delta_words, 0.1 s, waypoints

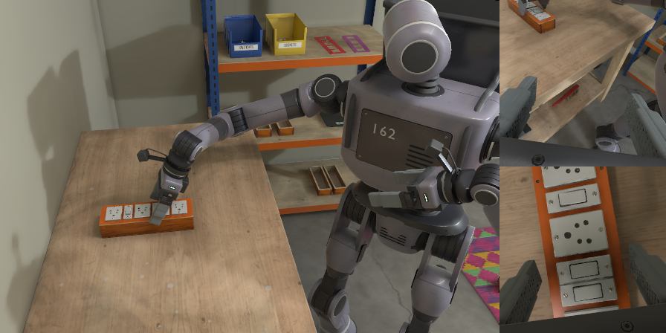R -252 796 1002, -46 89 -6, -15 -1 99, 94. L 291 596 814, -66 46 59, 67 1 74, 94. Camera 852, 0 55 83, 100 0 0

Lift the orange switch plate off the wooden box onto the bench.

R left 1 down 2 tipaway 0 L right 0
